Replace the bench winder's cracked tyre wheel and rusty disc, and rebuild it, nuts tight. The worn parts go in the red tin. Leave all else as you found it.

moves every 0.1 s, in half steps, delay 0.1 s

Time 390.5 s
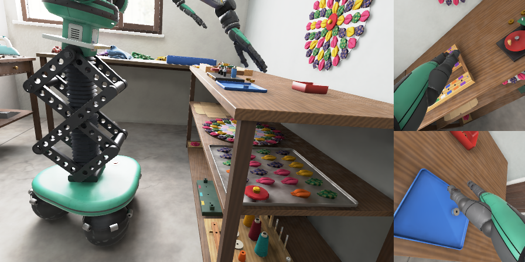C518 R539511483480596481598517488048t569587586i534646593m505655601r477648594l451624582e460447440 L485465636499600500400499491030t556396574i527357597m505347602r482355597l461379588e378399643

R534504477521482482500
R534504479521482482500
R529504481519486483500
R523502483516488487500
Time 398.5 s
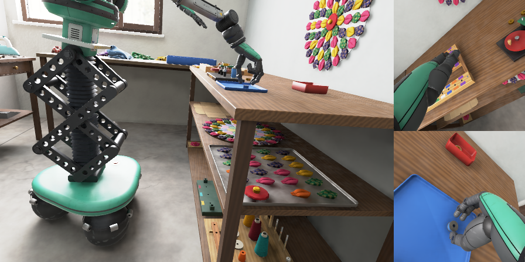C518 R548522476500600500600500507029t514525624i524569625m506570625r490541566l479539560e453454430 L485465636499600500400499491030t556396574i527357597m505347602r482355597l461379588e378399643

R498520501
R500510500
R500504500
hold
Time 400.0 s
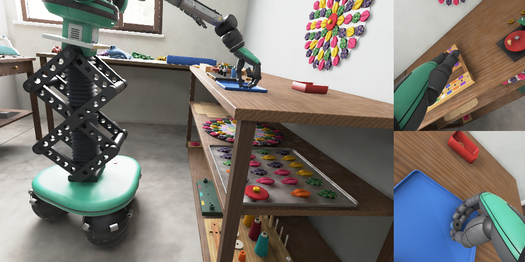C518 R548525477500600500600500507019t515530625i524563625m506563625r490541566l479539560e453455431 L485465636499600500400499491030t556396574i527357597m505347602r482355597l461379588e378399643

Rt503531487i498485495m499485494
Rt503528488m499486494r500500497
Ri497485494m500486493r500500497l501500497
Ri497485495
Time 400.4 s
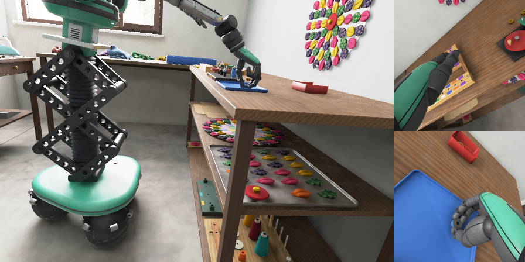C518 R548525477500600500600500507013t516535623i524563625m506562625r490540563l479539557e453455431 L485465636499600500400499491030t556396574i527357597m505347602r482355597l461379588e378399643

Rt502524490i497486495m500487494r500500497
Rt502522491i498487496m499488495r500500497l500500498
Rt501520493i498489497m499490496l500500498
R500496500t501517494i498490497m500491496r500501497l500501498
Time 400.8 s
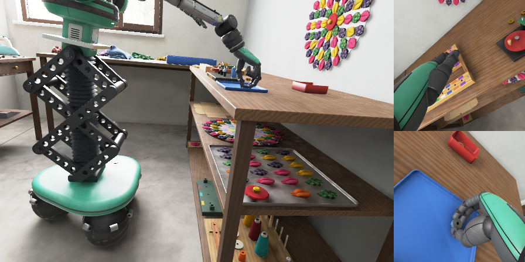C518 R548525477500600500600500507013t516534623i524563625m506562625r490540560l479539554e453455431 L485465636499600500400499491030t556396574i527357597m505347602r482355597l461379588e378399643

R500476500t501515495i498491497m500492497
R497452503t500513495i499492497m500493497l500501499
R476442521t500512496r499501499l500501499e493472483
R452444540
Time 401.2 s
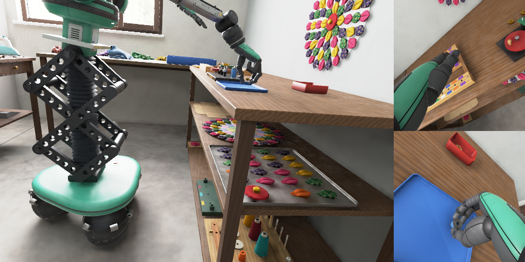C518 R548520477500600500600500507013t515534624i524563625m506562625r490541557l479540552e453454430 L485465636499600500400499491030t556396574i527357597m505347602r482355597l461379588e378399643

R431448558t502518494i498491497m500491496r499501499l500501499
R419452570t502521493i498490497m500490496r500502499
R414458574t502521492
R413460575
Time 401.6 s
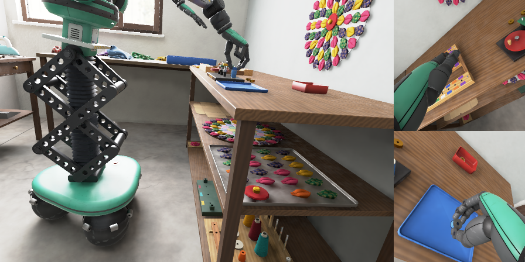C518 R534509489500600500600500507013t515534624i524562625m506562625r490542556l478541551e450449425 L485465636499600500400499491030t556396574i527357597m505347602r482355597l461379588e378399643

R412462578t502519493e507486506
R412466578t501517494m500490496e515484515
R412470578
R410472578t501515495i498491497m500491497
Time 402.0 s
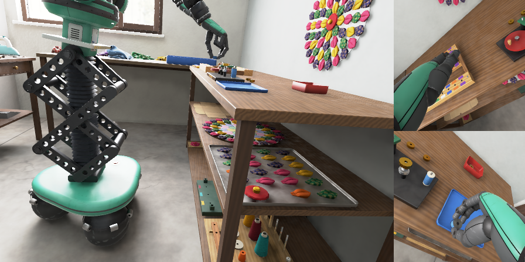C518 R515500505501600500600499507013t515534624i524562625m506562625r490543556l478542551e451446426 L485465636499600500400499491030t556396574i527357597m505347602r482355597l461379588e378399643

R410474580t501514495m500492497
R413482577
R429494563t501513496i498492498m500493497e529496546
R447506545t501513496
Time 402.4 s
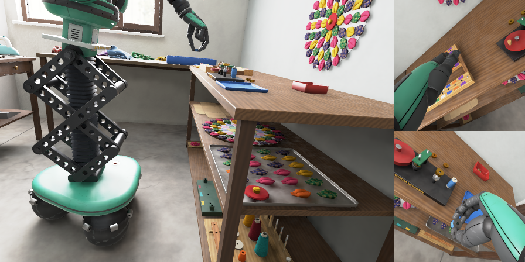C518 R496495522500600500600500507014t515533624i524562625m506562625r490543556l478542551e457446435 L485465636499600500400499491030t556396574i527357597m505347602r482355597l461379588e378399643

R473506523t501514496
R492504508
R500500500501500502500t501513496i499493497m500494497
Rt501512496
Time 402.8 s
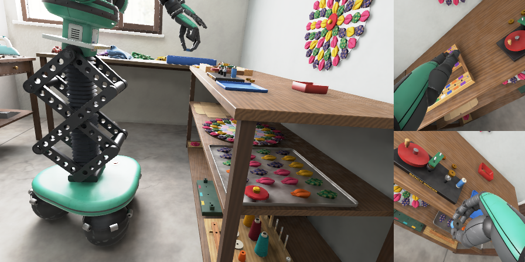C518 R489496528500600500600500507014t515533624i523562625m506562625r490543556l478542551e460446440 L485465636499600500400499491030t556396574i527357597m505347602r482355597l461379588e378399643

Rt501510497i499494498m500495498
Rt501512496 B503500500
Rt501516494i499492497m500493497 B507500499
Rt501517494i499491497m500492497 B513501499
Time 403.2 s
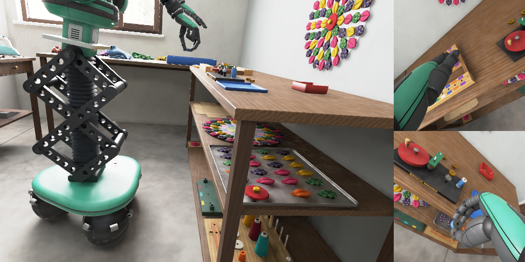C518 R489496528500600500600500507014t515533624i523562625m506562625r490543556l478542551e461446440 L485465636500600500400500491030t556396574i527357597m505347602r482355597l461379588e379399643

L504502500500500500500 B518501499
Rt502518494i498490497m500491496 B523502499
B528502498
L502500499 B531503498
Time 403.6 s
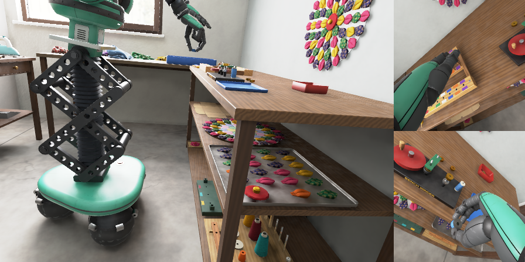C518 R497496529500600500600500507013t514534624i524562625m506562625r490543556l478542551e468446441 L493465637500600500400500491030t556396574i527357597m505347602r482355597l461379588e386399644

B534503498
B537503498
R500500500 B539503498
Rt502516495 B540503497
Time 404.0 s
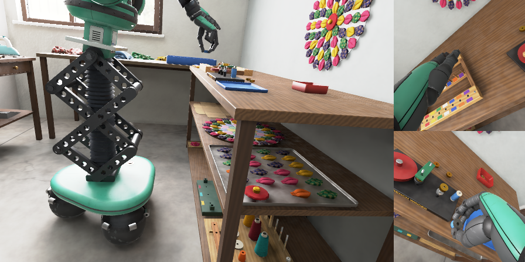C518 R512496531500600500600500506013t515534624i524562625m506562625r490543556l478542551e482446443 L508465638500600500400500492030t556396574i527357597m505347602r482355597l461379588e402399647

B540503497
B540503498
Rt501516495i498491497m500493497 B539503498
Ri498492497 B538503497
